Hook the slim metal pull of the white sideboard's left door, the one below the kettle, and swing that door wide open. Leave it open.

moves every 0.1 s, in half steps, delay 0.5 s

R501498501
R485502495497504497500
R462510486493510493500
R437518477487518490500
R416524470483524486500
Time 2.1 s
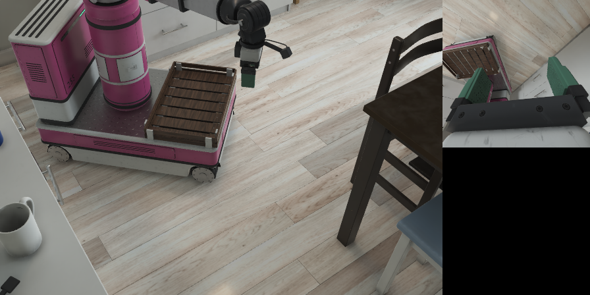C546 R521714533500600500481500402094e506669552

R406526466482526484500
R403526465482526484500
R405524464480526485500
R402524464479526484500
R402524464481526483500
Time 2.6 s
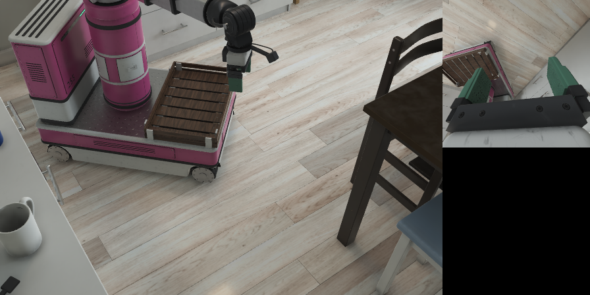C546 R509718528507599491469494405094e491673552

R402524464482526484500
R405524464480526485500
R405522464480526485500
R402522464482526484500
R400524463482526484500
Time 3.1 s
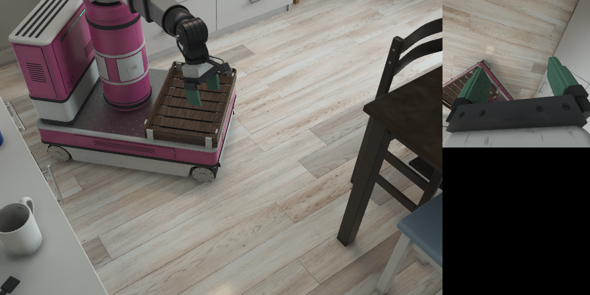C546 R482726518517594472446485417094e462682554

R400524463480526485500
R403522463480526485500
R403524463482526484500
R400524463481528483500
R400524463479528484500
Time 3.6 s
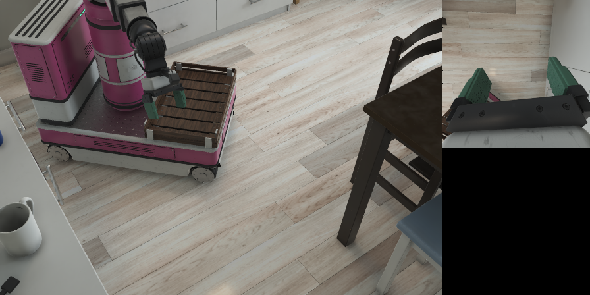C546 R455733508522585452425482436094e437692556

R402524461480526485500
R402524461482526484500
R402526461482526484500
R402526461482526484500
R403528460482526484500
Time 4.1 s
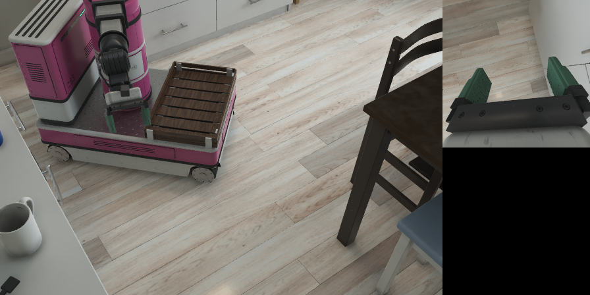C546 R428740498519571432410486459094e414704556

R414524466485524487500
R433520473487520490500
R459510484492512494500
R485504493
R499498499500502500500
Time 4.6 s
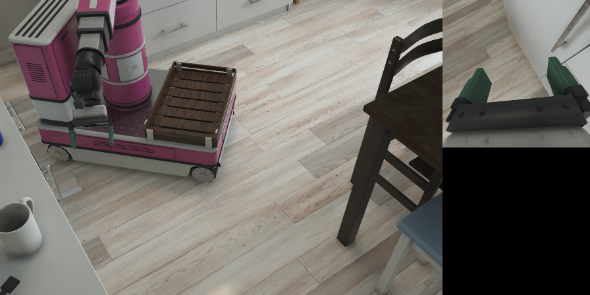C546 R401747488511556418402496483094e395717553

hold
hold
hold
hold
hold
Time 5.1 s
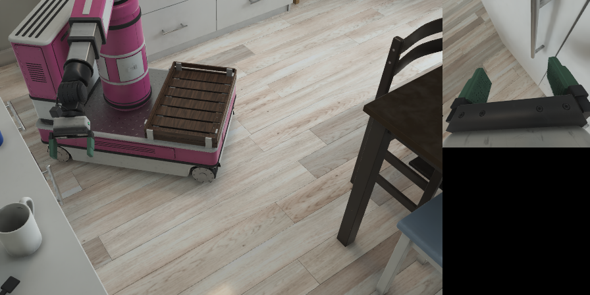C546 R391751484506550414400500493094e389722551

R503494503
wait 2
R501498499
R499504493500494500500
R495508486500490500500
R491514479500484500500
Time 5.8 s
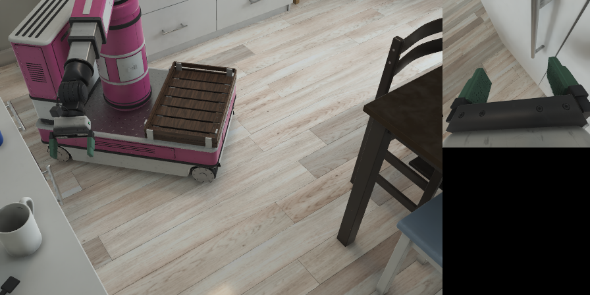C546 R392750484506550414400500493094e389721551

R489516471500480500500
R492516466499480501500
R495514463499480501500
R501512460500482500500
R505508456500484500500
R511506456500490500500
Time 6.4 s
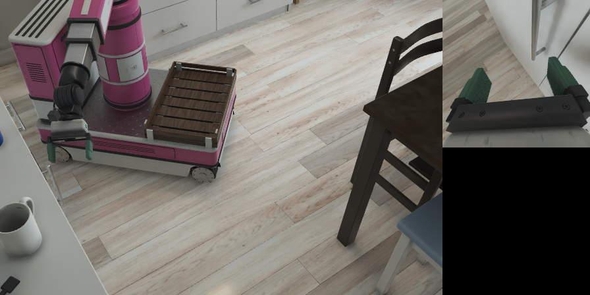C546 R390753481514550415401500484094e383724546

R515502461500496500500
R515498469
R513496476
R509496486
hold
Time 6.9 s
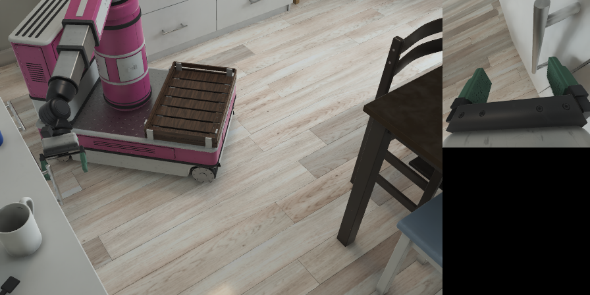C546 R390757469528550418405500468094e378728533

hold
hold
R508496506
R518496510500502500500
R524498510500504500500
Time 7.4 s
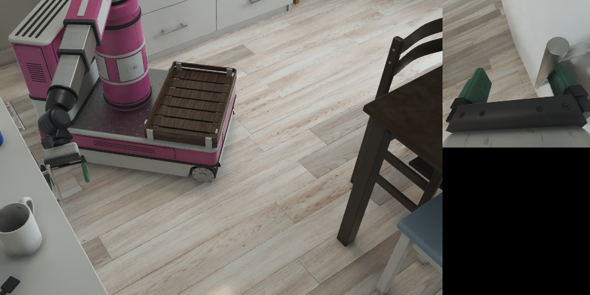C546 R392758462528550418405500467094e380728527

R528498512500506500500
R534498512500506500500
R541500514500506500500
R548500515500506500500
R553500515501506499500
R560500517501508499500
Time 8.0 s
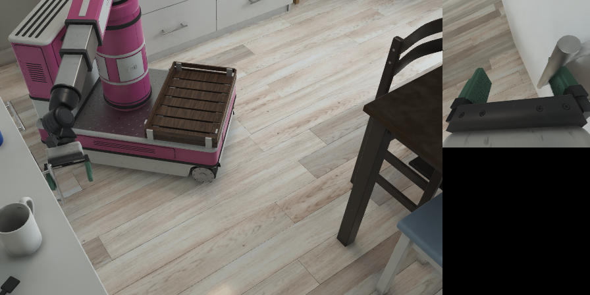C546 R396758464526550417405500470094e385728529

R569500520500512500500
R582500524499514499500
R590498524499516499500
R597498523501518499500
R600498523501520499500
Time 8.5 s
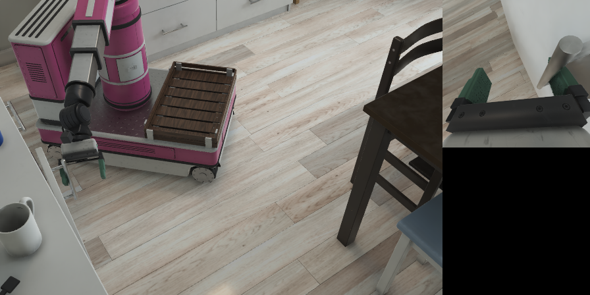C546 R406758468520550416403500477094e397728534

R603498521500520500500
R606496518500522500500
R607496511499522499500
R607496508499520499500
R606498504501518499500
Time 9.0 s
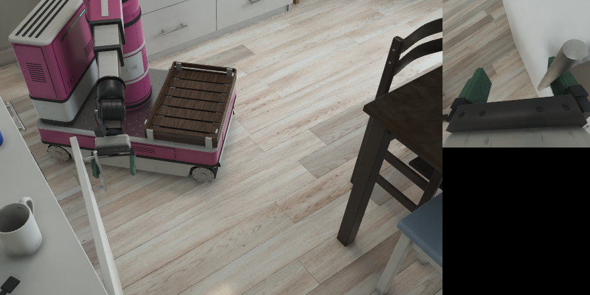C546 R428758474506550414400500493094e424729541

R608498499501518499500
R608498497500516500500
R609498492500514500500
R606498487500514500500
R606498484500514500500
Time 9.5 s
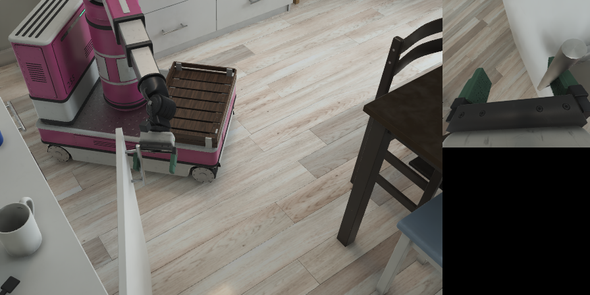C546 R457758477489550414401500512094e456729541

R605498480500514500500
R605498474500512500500
R604496470499512499500
R604496467499510499500
R601498464500510500500
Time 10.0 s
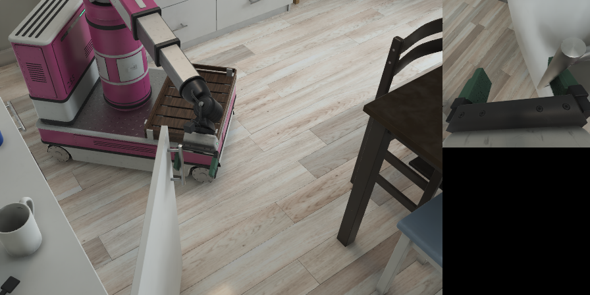C546 R485758475476550417404500527094e487729536

R600498460500510500500
R599498455500510500500
R597498451500510500500
R593496447500510500500
R592496445500510500500
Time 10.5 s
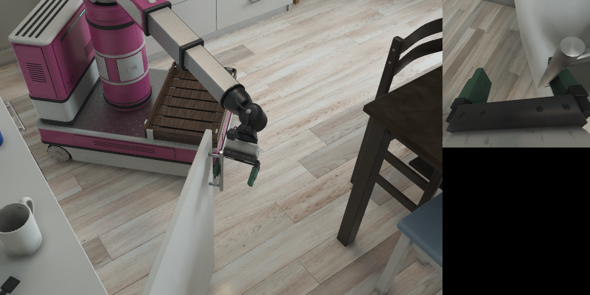C546 R513758467467550420408500539094e518730524

R589496440500510500500
R586496437500508500500
R585496432500508500500
R582496430500508500500
R579496427499508499500
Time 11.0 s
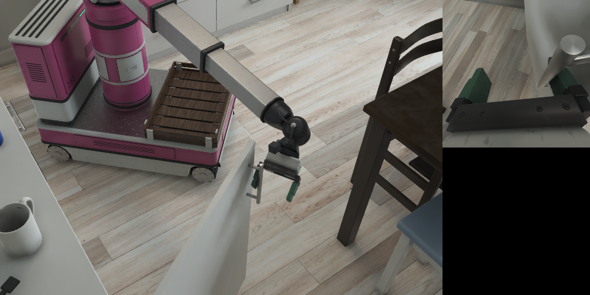C546 R539758453459550424412500548094e546730508

R576496427500508500500
R578498425500504500500
R581498428
R591496454500492500500
R604496481500486500500
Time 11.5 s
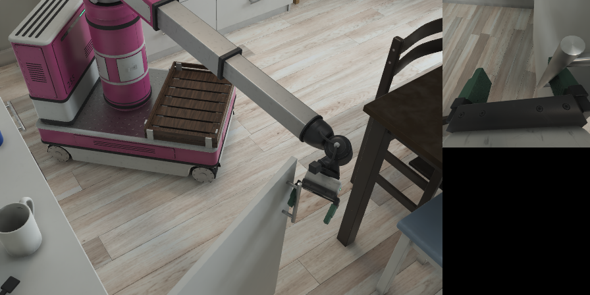C546 R562758435452550428417500555094e571730487

R610496505499484499500
R607496519499484499500
R592488544500482500500
R571480568500480500500
R535472588500482500500
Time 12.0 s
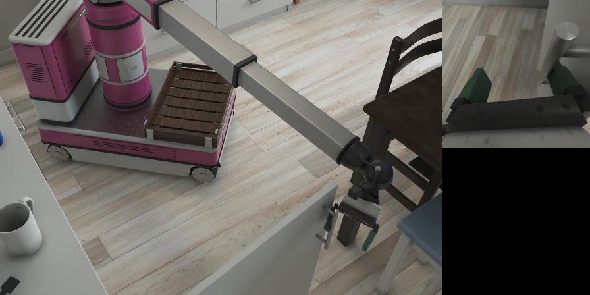C546 R585758418453550428416500554094e593730472

R500470592500488500500
R481470584500492500500
R475474569
R474480550
R479486536
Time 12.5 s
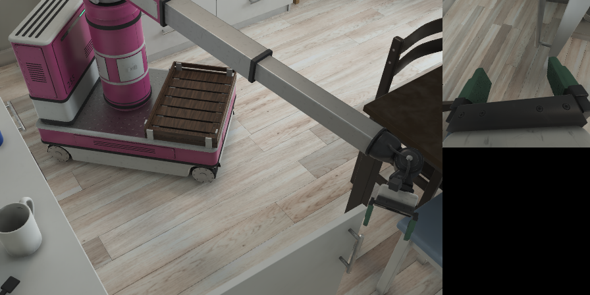C546 R608756428465550421409500540094e607727487

R490490521
hold
R500498500500498500500
R500498500
hold
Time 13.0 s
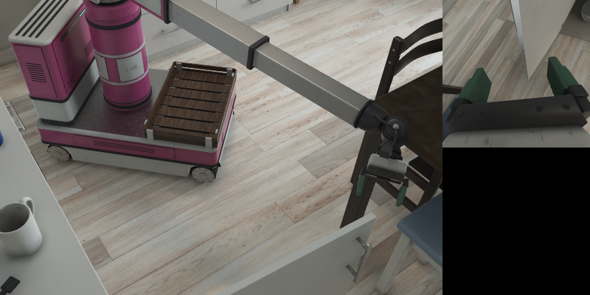C546 R603750447469550419407500536094e600722504

hold
hold
hold
R499496501
hold
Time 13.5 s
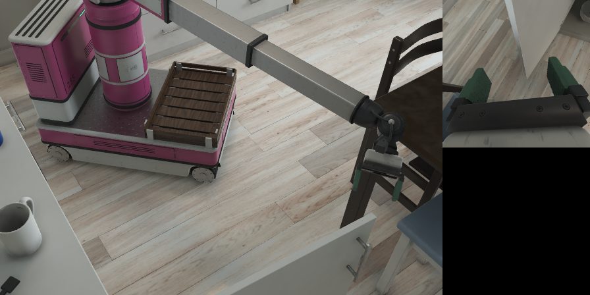C546 R602749448470550419406500535094e599722505

hold
hold
hold
hold
hold
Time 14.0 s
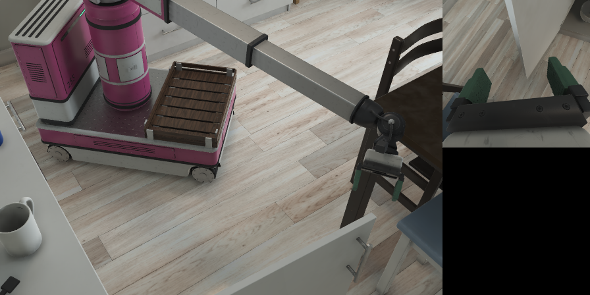C546 R602749448470550419406500535094e599722505

hold
hold
hold
hold
hold
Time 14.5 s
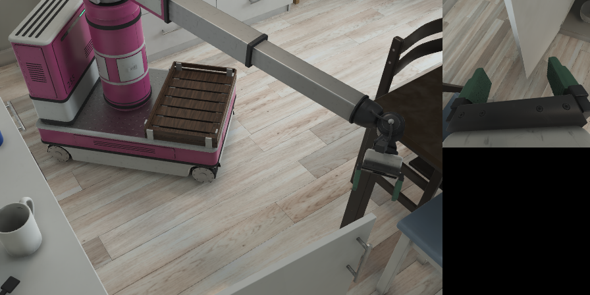C546 R602749448470550419406500535094e599722505

done
